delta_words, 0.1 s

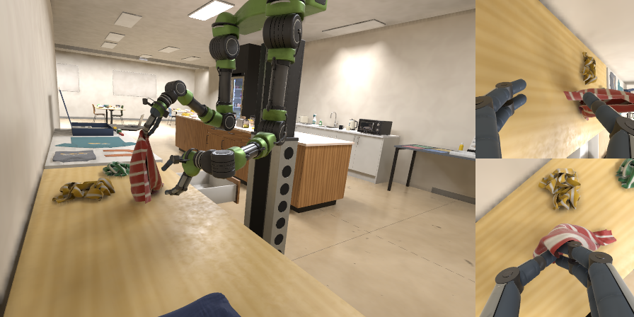R -396 157 1168, -46 89 3, 8 1 100, 0, tips 0 -5 143, 12 8 146, -12 7 146. L -223 279 874, -74 63 24, -39 -68 62, 79, tips 0 49 145, 12 -48 147, -12 -47 146. Base. Camera 1309, 2 21 98, 100 -7 0

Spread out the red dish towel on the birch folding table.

R left 16 up 44 near 28 ccw 5 tipleft 4t500507497i500492497m500493497 L down 3 tipaway 4 tipleft 2 open 1t500500500i500500500m500500500 B500500500
